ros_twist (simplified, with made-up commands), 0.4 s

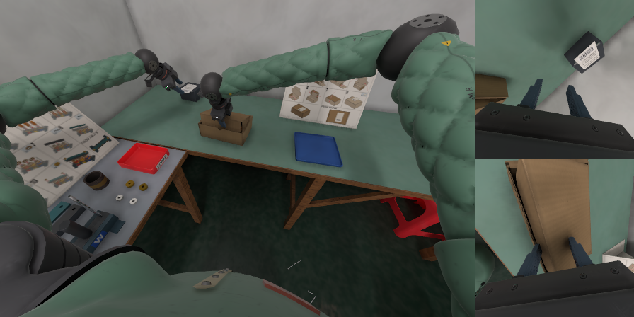R 738 214 117, 43 -5 -90, 90 -9 43, 53. L 897 504 169, 63 -18 -76, 75 41 52, 48. Base. Camera 139 24 546, 65 14 -75, 22 -98 0

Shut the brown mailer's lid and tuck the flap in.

right_twist: {linear: {x: -0.023, y: 0.002, z: -0.029}, angular: {x: 0.07, y: 0.63, z: 0.00}}
right_gripper: {position: 0.064}
left_twist: {linear: {x: 0.162, y: 0.082, z: -0.042}, angular: {x: 0.50, y: 0.13, z: -0.50}}
left_gripper: {position: 0.048}
cmd_vel: {linear: {x: 0.000, y: 0.000}, angular: {z: 0.002}}
